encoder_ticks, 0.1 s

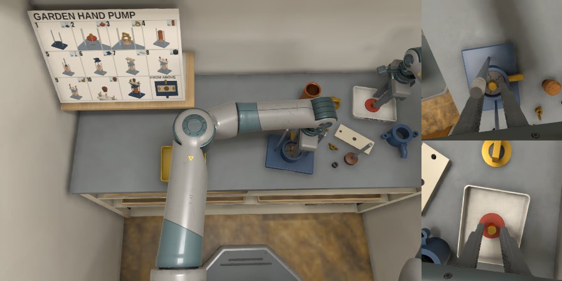R joints 93 40 -110 51 -76 77 -70, 753 -470 850, 0 1 -100, 98 -18 0, 31. L joints 92 0 -95 85 93 -86 -15, 562 -130 900, 0 0 -100, 98 -19 0, 31. Torso joints 656. Base. Camera 208 165 1916, 35 -1 -94, -2 -100 0
3109,2504,793,2633,1181,2927,1246,31,3099,2043,971,3017,3101,1074,1872,31,656,0,0,2048

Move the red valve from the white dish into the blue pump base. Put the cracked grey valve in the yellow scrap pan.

3093,2503,794,2627,1179,2914,1243,31,3073,2041,956,3015,3076,1092,1873,31,656,0,0,2048
